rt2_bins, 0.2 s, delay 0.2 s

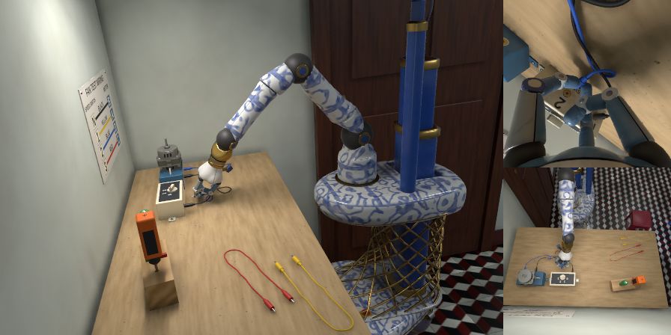R 646 -15 22, 48 -19 -85, -9 96 -27, 13, tips 0 -21 138, -18 -10 95, -1 -1 141. Base. Camera 600 1304 664, -11 -92 -39, -98 16 -10

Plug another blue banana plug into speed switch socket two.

0 135 128 132 128 128 127 228 128 128 128 128 128 128 128 128 128 128 128 128
